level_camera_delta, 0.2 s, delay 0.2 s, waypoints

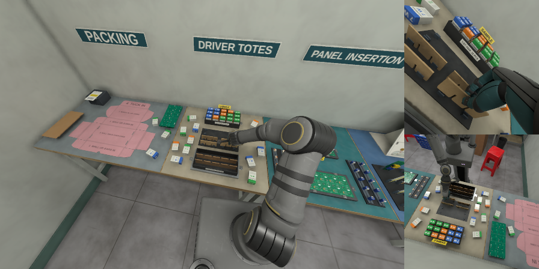R 166 693 489, 0 100 0, 19 0 98, 0, tips 13 33 104, 19 42 105, 4 44 105. Base. Camera 753, 0 78 62, 100 0 0

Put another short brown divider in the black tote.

R474467475502457500500t504526486i497481491m501490495
